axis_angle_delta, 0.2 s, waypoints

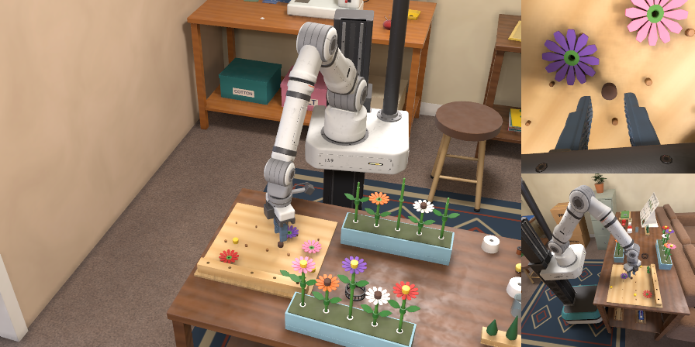R 558 -148 58, -1 0 -100, 86 52 0, 31. Base. Camera 1943 80 1279, -80 -16 -58, -18 98 -3

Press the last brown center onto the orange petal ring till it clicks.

position: 0.1 0.1 -0.7
base: 0.0 0.0 0.0
